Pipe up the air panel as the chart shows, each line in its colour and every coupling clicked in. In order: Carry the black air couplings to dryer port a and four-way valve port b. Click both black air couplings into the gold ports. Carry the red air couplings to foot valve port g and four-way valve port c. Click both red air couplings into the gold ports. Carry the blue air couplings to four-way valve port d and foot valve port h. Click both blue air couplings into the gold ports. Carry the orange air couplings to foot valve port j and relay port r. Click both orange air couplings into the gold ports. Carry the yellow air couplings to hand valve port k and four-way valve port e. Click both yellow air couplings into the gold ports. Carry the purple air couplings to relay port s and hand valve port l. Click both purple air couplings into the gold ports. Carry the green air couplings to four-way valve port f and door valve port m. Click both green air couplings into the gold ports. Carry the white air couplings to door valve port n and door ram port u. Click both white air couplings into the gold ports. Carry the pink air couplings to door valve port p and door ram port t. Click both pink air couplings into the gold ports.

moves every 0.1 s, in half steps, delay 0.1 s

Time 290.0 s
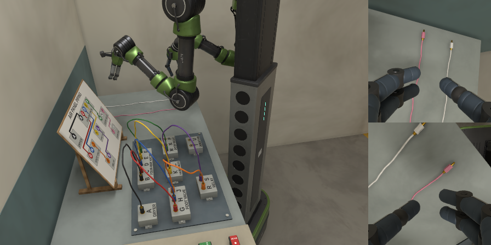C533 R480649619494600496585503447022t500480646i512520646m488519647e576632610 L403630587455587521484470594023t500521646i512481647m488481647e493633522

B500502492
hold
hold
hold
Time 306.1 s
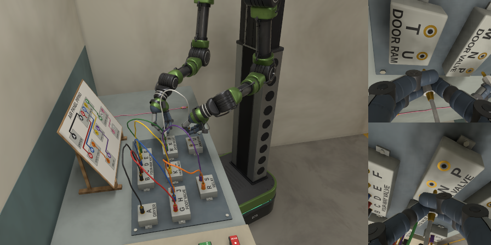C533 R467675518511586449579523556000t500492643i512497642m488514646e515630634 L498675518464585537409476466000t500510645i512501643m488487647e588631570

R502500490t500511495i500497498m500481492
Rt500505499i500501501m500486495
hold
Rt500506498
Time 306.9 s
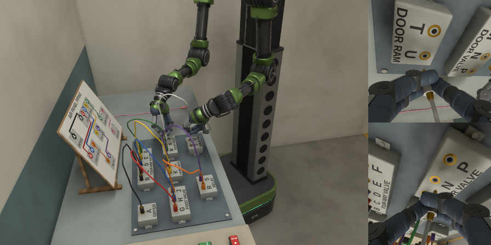C533 R467676516512585448579524557000t500490644i512499643m488514647e514630632 L498676518463585538409477465000t500510645i512501643m488487647e588631571

R495506497 L493510495494512508500
R495510497 L493514495
R496512498 L497516497495508504500
R500514500 L500516500
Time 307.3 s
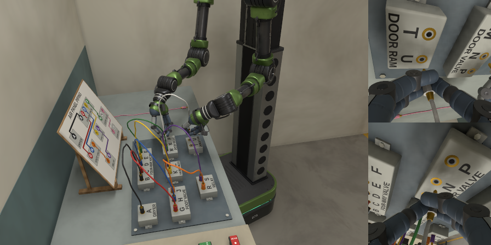C533 R466677515513585449578523558000t500490644i512499643m488514647e514630631 L497677518463585538408473470000t500510645i512501643m488487647e588631570

R501516502 L501516502
R503516503 L501516502
R501514502 L501514502
R501514502 L501514502
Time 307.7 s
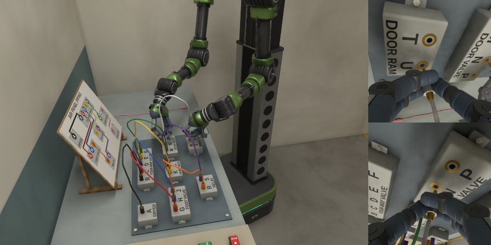C533 R467680515513585449578523558000t500490644i512499643m488514647e513629630 L497680518463585538408473471000t500510645i512501643m488487647e587631569

R501512502 L501512502
R501512502 L500512503
R501510502 L500510503
R501510504 L501510502
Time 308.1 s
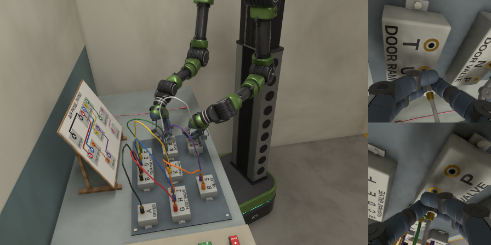C533 R466682515513585449579523558000t500490644i512499643m488514647e513629630 L497682517463585538408473471000t500510645i512501643m488487647e587631569

R501510507t500509496i500497499m500485494 L504510499t500490496i500501500
R502510506t500512495i500495498m500483493 L502512499t500487494i500503498m500519491
R505510503t500515493i500493497m500481492 L497510500t500485492i500505497m500521490
R504510499t500517492i500492496m500479491 L495510504t500482491i500507496m500522489
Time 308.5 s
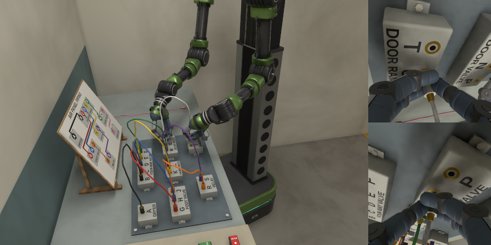C533 R466682516512585449578523557000t500491644i512498643m488514647e513629630 L497683517463585538408472471000t500510645i512502643m488487647e587631569

R502512496t500519490i500491495m500477490 L495510507t500480490i500508496m500524488
R497510497t500521488i500490493m500475488 L501510507t500479489i500509495m500526487
R496510501i500490494 L504510505
R498510504t500520489
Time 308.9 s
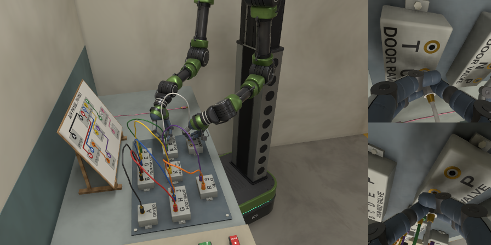C533 R467683515512585448578523557000t500492643i512496642m488514646e513629630 L497683518463585538408472471000t500509644i512504641m488487646e587631569

R501510504 L500510500
hold
hold
hold
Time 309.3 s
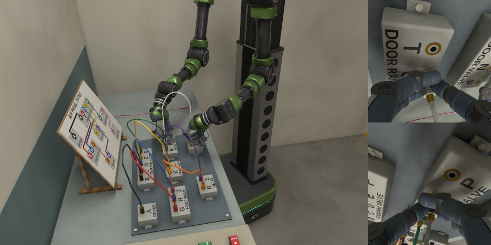C533 R466683515513585449578523557000t500492643i512496642m488514646e513629630 L497684518463585538408472471000t500509644i512504641m488487646e587631569

hold
hold
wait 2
R500504503t500510496i500495498m500487495 L501502502t500489495i500504498m500514494
R500500503t500499500i500499500m500499500 L501498502t500501500i500501500m500501500
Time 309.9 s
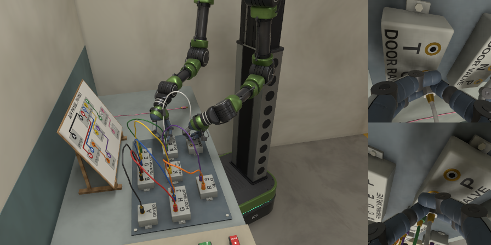C533 R467683515513585449578523557000t500492643i512496642m488514646e513629630 L497684518463585538408472471000t500509644i512504641m488487646e587631569

R500498503t500499500i500501500m500501500 L501496502500498497500t500502500i500498500m500499500
R501494502503500500500t500498500i500503500m500502500 L500492503499496496500t500502500i500497500m500498500
R504484499504500502500t500497500i500504500m500503500 L499480506499492493500t500503500i500496500m500497500
R507474496504500502500t500496500i500511501m500504499 L499470508499490493500t500504500i500488502m500496499
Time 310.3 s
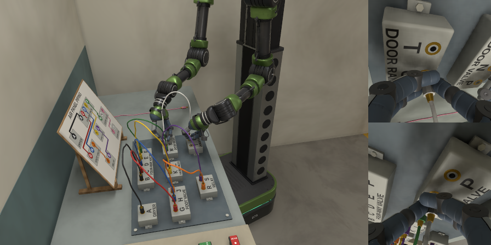C533 R466683515513585449579523558001t500489644i512498642m488517647e513629630 L497684517464585538408474470002t500512644i512502641m488484647e587631569

R509476498504500502500t500495501i500515503 L501472510499492493500t500504501i500486504m500496500
Rt500496501i500514503m500501500 Lt500504501i500486504m500499500
R503494500t500497501i500510503m500498500 Li500490503m500501500
Rt500498501i500506502 L501498502500498500500i500494502m500502500
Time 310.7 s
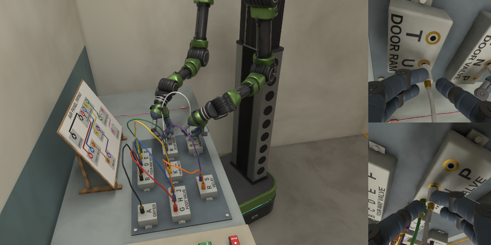C533 R467680515512587451578522558014t500484645i512512645m488519646e513629629 L497680518465587536409477466015t500516645i512488645m488481647e589631570

Rt500498501m500498500 Li500496501
Lt500501500
Ri500501500
Ri500501500
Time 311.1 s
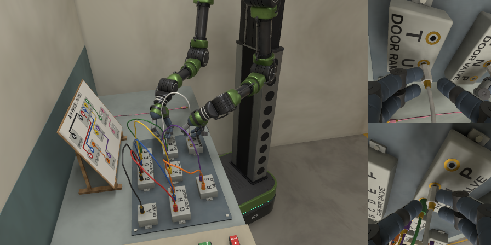C533 R467680515512587451578522558017t500482646i512516646m488517646e513629629 L497680518465587536409477466017t500517645i512484646m488483647e589631570

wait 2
R500498503t500505500i500495500m500495500 L498498501t500496500i500504500m500505500
R497498503 L497498500
Rt500506500 Lt500496500i500504500m500505500
Rt500506500i500495500m500495500 L498500501t500496500i500505500m500505500
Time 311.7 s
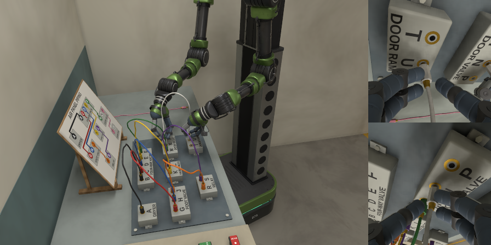C533 R467680515512587451578522558010t500486646i512513647m488513647e513629629 L497680518465587536409477466012t500515645i512486646m488486647e589631570

Rt500506500i500495500m500495500 Lt500496500m500505500
Rt500506500i500495500m500495500 Lt500496500i500505500m500506500
R498502501t500505500i500500499m500495500 L498502501t500495500i500505500m500506500
R496508498t500507497i500495498m500495498 L496506498t500495500i500505500m500505499
